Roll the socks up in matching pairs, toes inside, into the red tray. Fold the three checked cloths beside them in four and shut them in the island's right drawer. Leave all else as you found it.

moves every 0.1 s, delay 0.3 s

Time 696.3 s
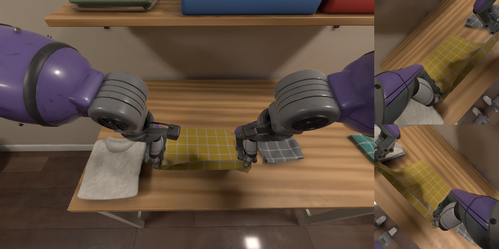C552 R538596293509590457481543588000t513544623i522549625m502549627r488547622e609518274 L481596293491590458481457412000t515460625i521452625m508450626r487453622e408517289 E500552

hold
hold
hold
R501500505 L500500506
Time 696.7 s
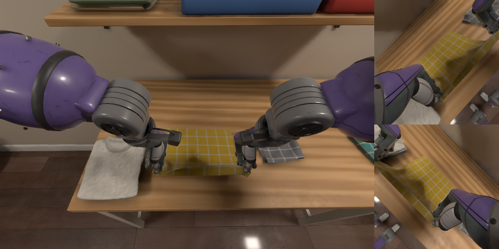C552 R538598291510589456482545587000t513544623i522549625m502549627r488547622e609519275 L481598291491589456481455413000t515460625i521452625m508450626r487453622e409518290 E500552

R502500509 L500500511
R502500512 L500500513
R502500512 L500500513
R502500512 L500500513
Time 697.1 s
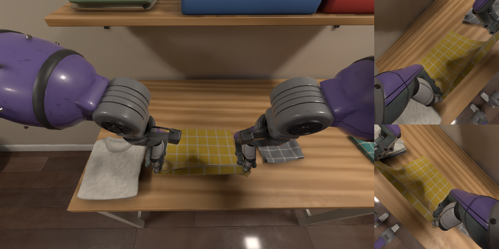C552 R539598293510589456482545587000t513544623i522549625m502549627r488547622e609519275 L481598293491589456481455413000t515460625i521452625m508450626r487453622e409518290 E500552

R502501512 L500500513
R501501513 L500501514
R501501513500500500500e495498504 L499501514
R501501514e496497504 L499501515
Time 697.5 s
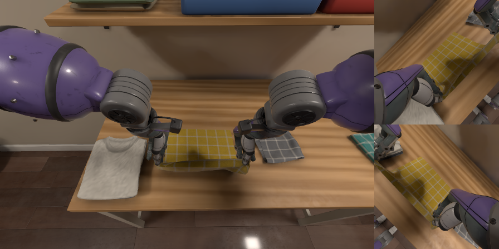C552 R539598298509589456482545587000t513544623i522549625m502549627r488547622e608519276 L481598298491589456481455413000t515460625i521452625m508450626r487453622e409519290 E500552

R501501515e496497504 L500501515
R501503514 L499503514
R500501515 L499501515
R501502514499500500500 L499503514499500500500
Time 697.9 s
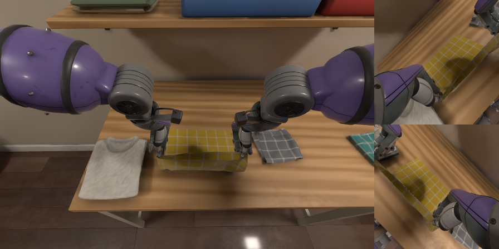C552 R539599303509589455482546587000t513544623i522549625m502549627r488547622e606520278 L481599304491589455481454413000t515460625i521452625m508450626r487453622e410520291 E500552

R501502515 L500502515498500500500
R501503515498500499500 L500503516498500501500
R500504515498500499500 L500503515498500501500
R500504515498500499500 L499504515498500501500
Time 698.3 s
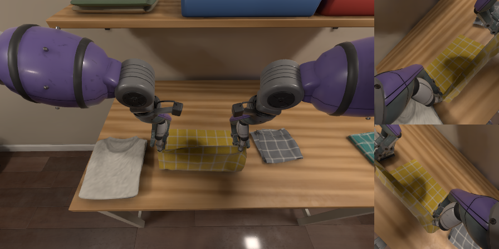C552 R539600309509589454482546587000t513544623i522549625m502549627r488547622e605520280 L481600310491588454481453414000t515460625i521452625m508450626r487453622e412521292 E500552

R500504515498500500500 L499504515498500500500
R501505515497500500500 L499505515498500501500
R501506515497500499500 L500506515497500501500
R501507515497500499500 L500508516497500501500
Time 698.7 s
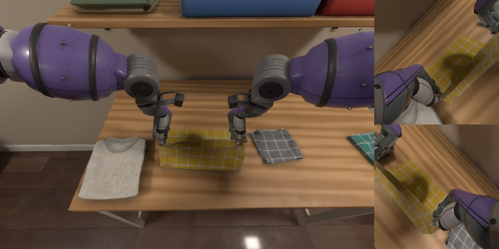C552 R539602315510587452482549585000t513544623i522549625m502549627r488547622e601521284 L481602316490587451481450415000t515460625i521452625m508450626r487453622e414522294 E500552

R501508515497500499500e488501510 L500508515497500501500
R501508515497499499500 L499507515497500501500e509504505
R500507515497499499500 L499508515497500501500e510504505
R500508514497500499500 L500508514497500501500e511505505
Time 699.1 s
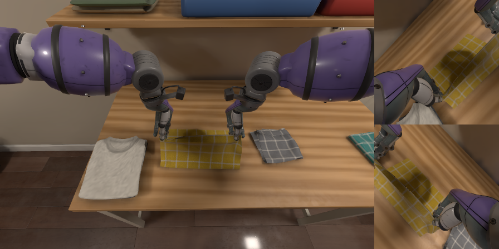C552 R539605321511584447483554583000t513544623i522549625m502549627r488547622e597523287 L481604322489584448482446417000t515460625i521452625m508450627r487453622e418525296 E500552

R501510513497500499500 L500510513496500501500
R501511512496500499500 L499511512496500501500
R501511512496500499500 L499512512497500501500
R500511512496500499500 L499511512497500501500
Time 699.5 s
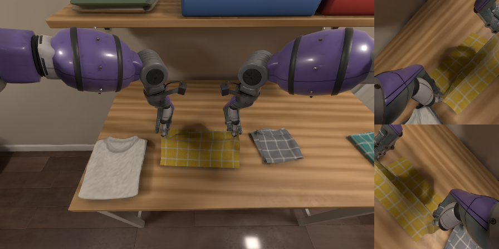C552 R539608327512582444483558580000t513544623i522549625m502549627r488547622e592525291 L481608327488581443483442420000t515460624i521452625m508450627r487453622e422527298 E500552

R501511512496500499500 L500511512496500501500
R501513512496500499500 L500512512496500501500
R501514511496500499500 L499514512496500501500
R500515511496500499500 L499515512496500501500
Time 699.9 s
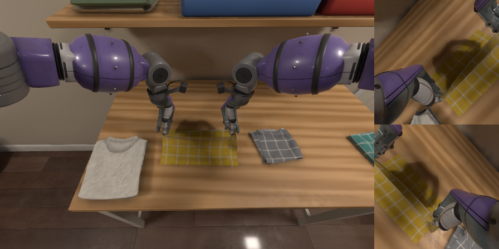C552 R539612331513578438484563576000t513544623i522549625m502549627r488547622e587529294 L481612332487578439484437424000t515460624i521452625m508450627r487453622e428532300 E500552

R500514511496500499500 L500514511496501501500
R501509507 L500509506
R501504502 L499504503499500500500
hold
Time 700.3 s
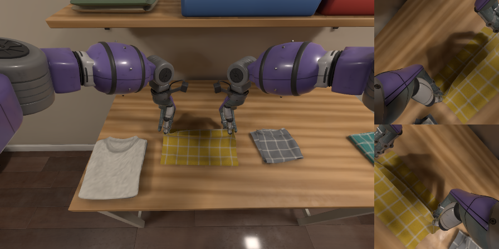C552 R539618336513574434485568572000t513544623i522549625m502549627r488547622e580534297 L481618336486574434484432428000t515460624i521452625m508450627r487453622e434538302 E500552

hold
hold
R501502503499500499500 L499502503499500501500
R500504505498500499500 L499504506
